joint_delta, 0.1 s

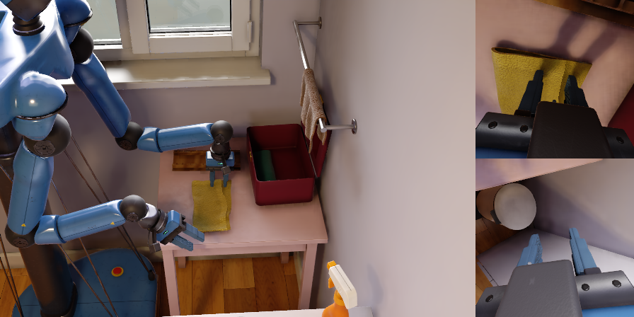R joints -3 -28 134 -3 -59 -87, 425 -205 108, 74 0 -67, 67 1 74, 42. L joints -10 15 91 1 -110 101, 501 135 27, -7 0 -100, 100 0 -7, 34. Torso joints 607. Base. Camera 495 -1392 1468, 4 75 -66, 100 -5 0

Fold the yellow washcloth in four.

R500500500500500501500 L499500496500505501500 B500500500
